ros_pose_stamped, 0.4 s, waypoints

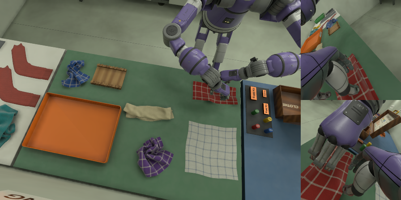R 522 -14 83, 0 0 -100, -1 100 0, 42, tips 15 18 124, 21 75 125, 4 76 125, -12 76 122. L 432 10 83, 0 0 -100, -1 100 0, 42, tips 15 -18 124, 21 -75 125, 4 -76 126, -13 -76 122. Base. Camera 994 -334 971, -37 -5 -93, -19 98 2
right_pose: {position: {x: 0.5217, y: -0.0138, z: 0.0832}, orientation: {x: -0.003, y: 1.000, z: 0.001, w: 0.001}}
right_gripper: {position: 0.0421}
right_thumb: {thumb_x: 0.0149, thumb_y: 0.0184, thumb_z: 0.1241}
right_index: {index_x: 0.0209, index_y: 0.0752, index_z: 0.1252}
right_middle: {middle_x: 0.0036, middle_y: 0.0758, middle_z: 0.1250}
right_ring: {ring_x: -0.0122, ring_y: 0.0757, ring_z: 0.1219}
left_pose: {position: {x: 0.4324, y: 0.0097, z: 0.0829}, orientation: {x: -0.004, y: 1.000, z: 0.001, w: 0.000}}
left_gripper: {position: 0.0420}
left_thumb: {thumb_x: 0.0148, thumb_y: -0.0183, thumb_z: 0.1245}
left_index: {index_x: 0.0213, index_y: -0.0750, index_z: 0.1254}
left_middle: {middle_x: 0.0042, middle_y: -0.0756, middle_z: 0.1256}
left_ring: {ring_x: -0.0128, ring_y: -0.0759, ring_z: 0.1218}
base: {forward: 0.0000, left: 0.0000, turn_left: 0.000}

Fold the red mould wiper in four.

right_pose: {position: {x: 0.5224, y: -0.0091, z: 0.0701}, orientation: {x: -0.010, y: 1.000, z: 0.001, w: 0.001}}
right_gripper: {position: 0.0494}
right_thumb: {thumb_x: 0.0149, thumb_y: 0.0149, thumb_z: 0.1241}
right_index: {index_x: 0.0209, index_y: 0.0787, index_z: 0.1252}
right_middle: {middle_x: 0.0036, middle_y: 0.0788, middle_z: 0.1250}
right_ring: {ring_x: -0.0122, ring_y: 0.0792, ring_z: 0.1219}
left_pose: {position: {x: 0.4350, y: 0.0029, z: 0.0698}, orientation: {x: -0.009, y: 1.000, z: 0.000, w: 0.001}}
left_gripper: {position: 0.0496}
left_thumb: {thumb_x: 0.0148, thumb_y: -0.0143, thumb_z: 0.1245}
left_index: {index_x: 0.0213, index_y: -0.0790, index_z: 0.1254}
left_middle: {middle_x: 0.0042, middle_y: -0.0796, middle_z: 0.1256}
left_ring: {ring_x: -0.0128, ring_y: -0.0799, ring_z: 0.1218}
base: {forward: 0.0000, left: -0.0002, turn_left: 0.000}
